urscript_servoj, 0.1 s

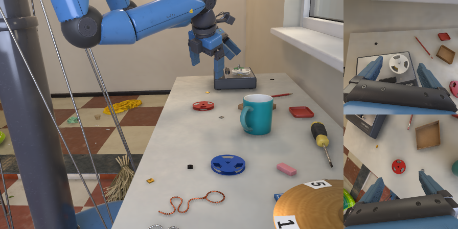R joints -25 4 100 20 -88 171, 442 40 157, 8 42 -90, 61 -74 -29, 94. L joints 31 12 78 41 -67 114, 594 365 140, 65 -31 -70, -44 -90 -1, 94. Torso joints 753. Base. Camera 327 -923 355, -1 94 -34, 100 -2 -7
servoj([-0.4399, 0.0690, 1.7484, 0.3525, -1.5440, 2.9867]) # right
rq_move(0) # right
servoj([0.5361, 0.2119, 1.3661, 0.7094, -1.1698, 1.9962]) # left
rq_move(1) # left
set_torso([0.753])
set_base([0.000, 0.000, 0.0000])

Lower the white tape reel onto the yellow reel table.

servoj([-0.4397, 0.0699, 1.7469, 0.3523, -1.5436, 2.9864]) # right
servoj([0.5747, 0.1819, 1.4688, 0.7056, -1.2530, 2.0154]) # left
